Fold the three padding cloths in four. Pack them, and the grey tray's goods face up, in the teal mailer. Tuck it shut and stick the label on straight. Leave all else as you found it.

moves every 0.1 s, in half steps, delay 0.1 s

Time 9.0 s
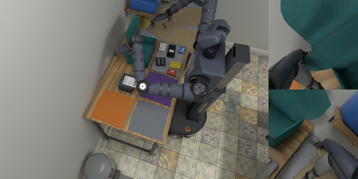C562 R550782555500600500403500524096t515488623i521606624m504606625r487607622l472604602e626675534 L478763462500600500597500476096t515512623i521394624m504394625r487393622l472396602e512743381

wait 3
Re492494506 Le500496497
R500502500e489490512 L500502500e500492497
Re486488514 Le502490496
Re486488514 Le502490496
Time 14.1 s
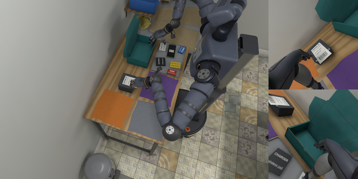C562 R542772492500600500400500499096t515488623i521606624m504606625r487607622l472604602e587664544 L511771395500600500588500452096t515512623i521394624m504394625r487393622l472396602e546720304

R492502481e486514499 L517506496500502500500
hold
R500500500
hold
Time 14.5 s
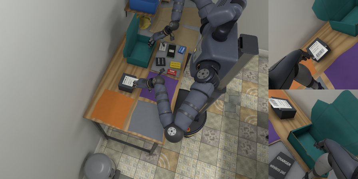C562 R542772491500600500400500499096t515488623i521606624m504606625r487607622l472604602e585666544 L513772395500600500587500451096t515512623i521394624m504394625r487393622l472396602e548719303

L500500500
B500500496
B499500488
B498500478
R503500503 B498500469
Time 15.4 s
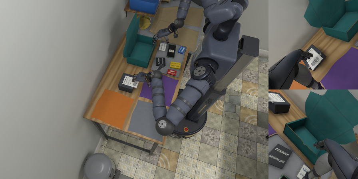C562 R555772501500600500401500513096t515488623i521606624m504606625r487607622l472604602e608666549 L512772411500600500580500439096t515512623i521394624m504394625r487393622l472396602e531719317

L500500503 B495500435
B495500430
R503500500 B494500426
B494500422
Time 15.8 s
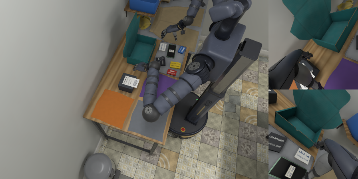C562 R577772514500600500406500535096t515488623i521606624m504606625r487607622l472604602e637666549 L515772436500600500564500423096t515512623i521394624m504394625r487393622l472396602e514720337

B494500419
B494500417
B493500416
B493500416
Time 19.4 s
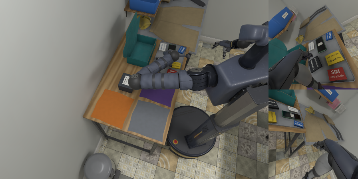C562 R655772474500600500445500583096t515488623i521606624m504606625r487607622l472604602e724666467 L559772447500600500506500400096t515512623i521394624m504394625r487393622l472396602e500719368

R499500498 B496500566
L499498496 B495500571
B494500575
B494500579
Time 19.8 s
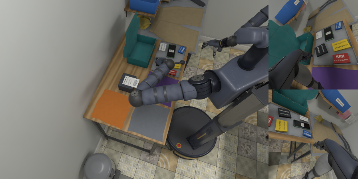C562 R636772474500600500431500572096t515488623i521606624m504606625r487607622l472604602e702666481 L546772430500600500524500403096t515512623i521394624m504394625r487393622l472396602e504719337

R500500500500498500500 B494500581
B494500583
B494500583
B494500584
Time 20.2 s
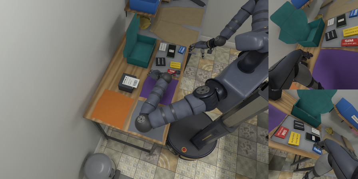C562 R611772468500600500415500552096t515488623i521606624m504606625r487607622l472604602e673666490 L535772403500600500547500412096t515512623i521394624m504394625r487393622l472396602e516719302

B494500582
B494500580
B494500577
B495500574
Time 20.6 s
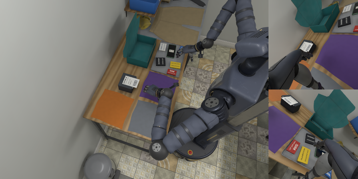C562 R586772454500600500404500528096t515488623i521606624m504606625r487607622l472604602e643666492 L530772371500600500569500427096t515512623i521394624m504394625r487393622l472396602e536719272

B495500568
B495500562
B496500556
B497500550
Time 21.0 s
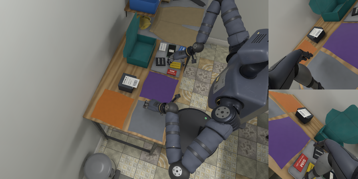C562 R571772440500600500400500509096t515488623i521606624m504606625r487607622l472604602e620666489 L532772348500600500581500442096t515512623i521394624m504394625r487393622l472396602e557719253

R501500502 B497500542
R501500502 B497500534
L500500503 B498500525
B499500517
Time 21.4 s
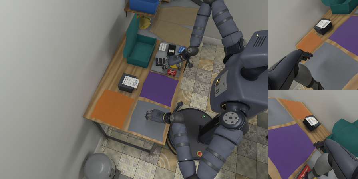C562 R564772431500600500400500498096t515488623i521606624m504606625r487607622l472604602e608666485 L535772336500600500587500451096t515512623i521394624m504394625r487393622l472396602e570719244

R501500502500502500500 L500500503 B499500508
hold
R501500502
hold
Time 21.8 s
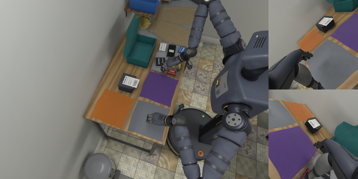C562 R564772430500600500400500498096t515488623i521606624m504606625r487607622l472604602e606666485 L535772334500600500588500452096t515512623i521394624m504394625r487393622l472396602e572719243

hold
hold
hold
R500502500e496502501 L500502500e500496500
Re491502502 Le501492502
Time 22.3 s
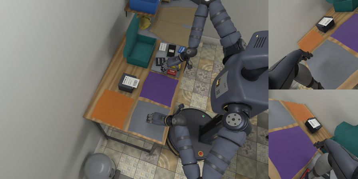C562 R564772431500600500400500498096t515488623i521606624m504606625r487607622l472604602e606666485 L535772335500600500588500452096t515512623i521394624m504394625r487393622l472396602e571719243

Re485502504 Le504486502
Re484502506 Le504482502
Re483502504 Le503478503
Re484500503 Le503478503
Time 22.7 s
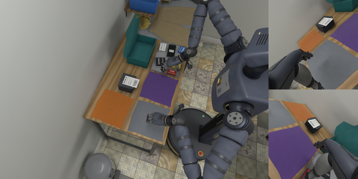C562 R564772431500600500400500498096t515488623i521606624m504606625r487607622l472604602e603666486 L535772335500600500588500452096t515512623i521394624m504394625r487393622l472396602e572715243

Re484500503 Le503478503
Re481492496 Le503480503
R500498500e469480482 L500498500e503482503
Re467474476 Le501488502
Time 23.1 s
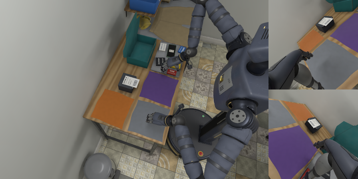C562 R564772431500600500400500498096t515488623i521606624m504606625r487607622l472604602e598664484 L536772335500600500588500452096t515512623i521394624m504394625r487393622l472396602e573711244

hold
hold
hold
hold
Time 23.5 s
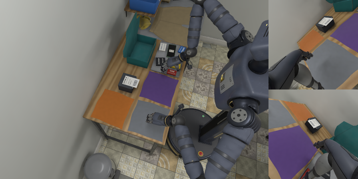C562 R564772431500600500400500498096t515488623i521606624m504606625r487607622l472604602e596662482 L535772335500600500588500452096t515512623i521394624m504394625r487393622l472396602e573710244

hold
hold
R501498502
R499498511503502500500
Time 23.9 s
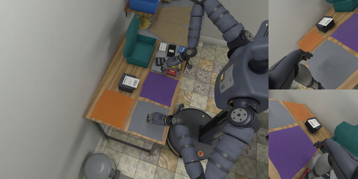C562 R564772431500600500400500498096t515488623i521606624m504606625r487607622l472604602e596662483 L535772335500600500588500452096t515512623i521394624m504394625r487393622l472396602e573710244

R499494527505504503500
R499490545508506504500
R501488562511510504500
R504486576515512506500e554492530
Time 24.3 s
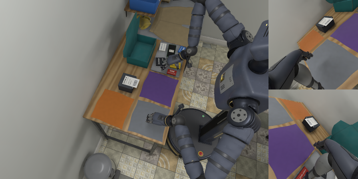C562 R564770440498600506400498503096t515488623i521606624m504606625r487607622l472604602e602660485 L535772335500600500588500452096t515512623i521394624m504394625r487393622l472396602e573710244

R508484587516514507500
R516482594515516506500e579494535
R526484596517518504500e587500534
R535490591515520503500e594512533
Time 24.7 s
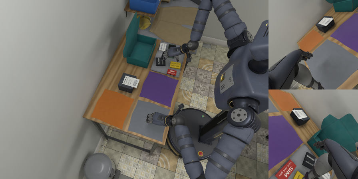C562 R567767460496598518401493514096t515488623i521606624m504606625r487607622l472604602e619659493 L535772335500600500588500452096t515512623i521394624m504394625r487393622l472396602e573710244

R544498580514520501500e601526532
R550506568510520499500e605540529
R553514550506518498500e605552521
R551524530502516496500e598566514
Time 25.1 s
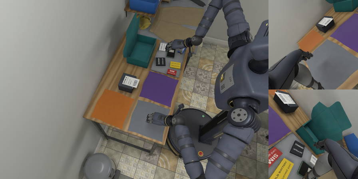C562 R578768475499597525404492527096t515488623i521606624m504606625r487607622l472604602e642667499 L535772335500600500588500452096t515512623i521394624m504394625r487393622l472396602e573710244

R548534507498512494500e590578507
R538542483495508494500e578592502
R527546461490504495500
R516546442489498496500e551608486
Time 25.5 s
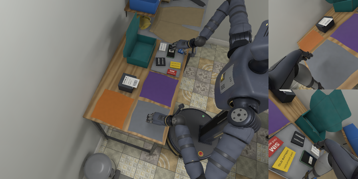C562 R586776472504598521406497534096t515488623i521606624m504606625r487607622l472604602e658686499 L535772335500600500588500452096t515512623i521394624m504394625r487393622l472396602e573710244

R505544425486494496500e534608482
R492536413485488497500e516606476
R486530407486486499500e504598473
R480522402486484502500e493592470
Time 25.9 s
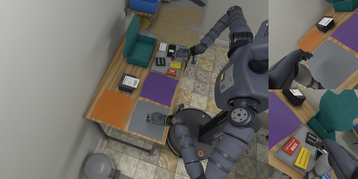C562 R585784454505599511404502527096t515488623i521606624m504606625r487607622l472604602e663709494 L535772335500600500588500452096t515512623i521394624m504394625r487393622l472396602e573710244

R477514404486482502500e485582470
R477508412488480502500e480570473
R477502420490482503500e475558474
R479498432493484504500e476546478
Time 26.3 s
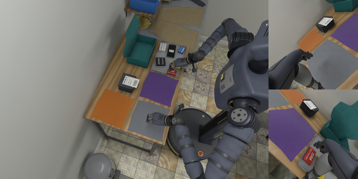C562 R581787436502600504401502514096t515488623i521606624m504606625r487607622l472604602e659725488 L535772335500600500588500452096t515512623i521394624m504394625r487393622l472396602e573710244

R485496445494488502500e480534483
R490496461495490504500
R495498478497494503500
R498500491
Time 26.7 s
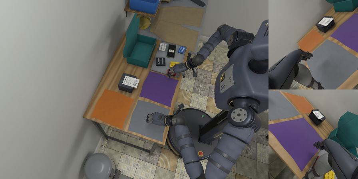C562 R577786426500600501400500505096t515488623i521606624m504606625r487607622l472604602e655730485 L535772335500600500588500452096t515512623i521394624m504394625r487393622l472396602e573710244

hold
hold
Rt500503501i500497501m500497500r500497500l500498501 L504500507t500497501i500503501m500503500r500503500l500502501
R501502502t500511501i500489501m500488500r500488500l500491504 L510502515500502500500t500489501i500511501m500512500r500512500l500509504
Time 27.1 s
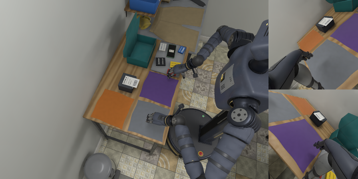C562 R577786425500600500400500505096t515488623i521605624m504606625r487606622l472604603e655731485 L536772335500600500588500452096t515511623i521395624m504394625r488394622l472396603e572710244

R501504502t500512501i500489501m500488500r500488500 L515504527t500488501i500511501m500512500r500512500l500508504
R501506502t500512500i500489500m500488500r500489500 L518506534500504500500t500488500i500512500m500512500r500512500
R500508500t500511500i500489500m500488500r500488500l501493503 L522508542500504500500t500489500i500511500m500512500r500512500l501507503
R500508500t500512500i500489500m500488500r500488500l501486503 L525510545500504500500t500488500i500511500m500512500r500512500l501515503
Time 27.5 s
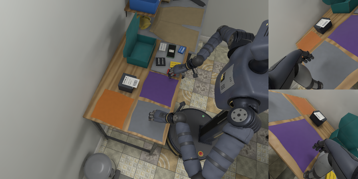C562 R577787425500600500400500505074t515502624i521591626m504592625r488592622l472595606e656731484 L539773341500600500587500450074t515498624i521409626m504408625r488408622l472404606e570716249

R501508502t500513500i500489500m500488500r500488500l500481502 L525512545500504500500t500487500i500511500m500512500r500512500l500518502
R501508502t500511500i500489500m500488500r500488500 L525514545500506500500t500489500i500511500m500512500r500512500l500513500
R501510502t500510500i500490500m500495500r500495500l500495500 L525516545500506500500t500490500i500507500m500505500r500505500l500504500
R500510500t500502500i500494500m500495500r500495500l500498500 L523516543500504500500t500498500i500506500m500505500r500505500l500503500
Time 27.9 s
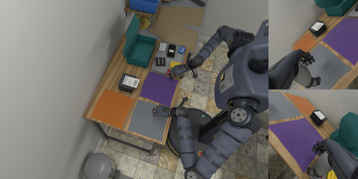C562 R577789425500600500400500505045t515517625i521577626m504576625r488576622l472576609e656731484 L544776350500600500585500447044t515483625i521424626m504424625r488424622l473423609e566724257

R500508500t500502500i500497500m500497500r500497500 L522516544500504500500t500497500m500503500r500503500e485530539
R500508500i500498500m500499500 L521518543500504500500m500502500e485528539
R500510500t500508499i500495499m500498499 L522520542500506500500t500491498i500505499m500503499
R500510500t500502500i500499500m500499500 L521522540t500499500i500501500m500501500
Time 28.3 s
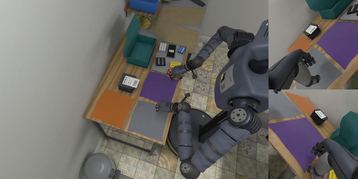C562 R577791425500600500400500505038t515520625i521572626m504573625r488573622l472575609e656732484 L549779360500600500583500445037t515479625i521428626m504427625r488427622l472425609e564730266

R500510500i500501500 L521526540500504500500i500499500
R500510500 L521528540500506500500
R500512500 L521530537500506500500
R500512500 L521530537
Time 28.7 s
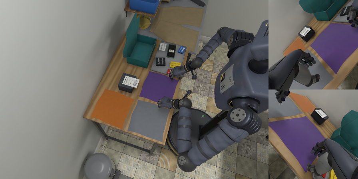C562 R577793425500600500400500505035t515522624i521571625m504572625r488573622l472575609e657733483 L554786369500600499581500441035t515478625i521428625m504428625r488427622l472425609e564737274

R500512500 L520534536502504499500
R500510500 L517534535501506502500e502520533
R500510500 L516534531e502516530
R500510500 L513530528500504500500
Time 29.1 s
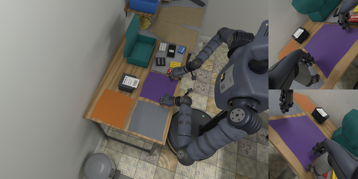C562 R577796425500600500400500505035t515522624i521572625m504572625r488573622l472575609e657733482 L558792376500600500579500438036t515478625i521428625m504428625r488427622l472425609e565742281

R500508500 L511524519
L507516515
R500502500
hold
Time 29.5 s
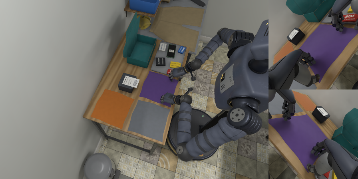C562 R577797426500600500400500505035t515522624i521572625m504572625r488573622l472575609e657734482 L560797380500600500578500437036t515478625i521428625m504428625r488427622l472425609e566744284

hold
hold
R500506500 L500508500
R500514500 L500516500
R500518500 L502518499
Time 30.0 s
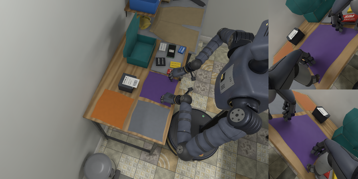C562 R577799426500600500400500505035t515522624i521572625m504572625r488573622l472575609e657734481 L560799380500600500578500437036t515478625i521428625m504428625r488427622l472425609e567744284

R500514500 L502514499
R500510497 L500510500
R502508499 L500508500
hold
